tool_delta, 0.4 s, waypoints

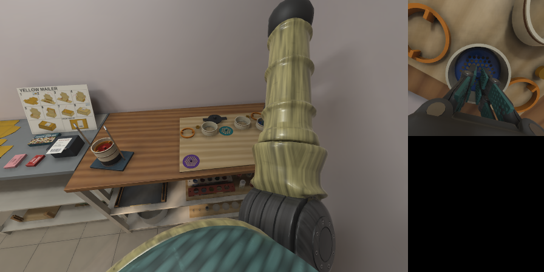R 425 637 804, -1 100 0, -40 0 92, 10. Base. Head -44 43. Camera 677, 0 69 73, 100 1 0

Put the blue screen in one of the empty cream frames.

R500500500499500500512 B500500500
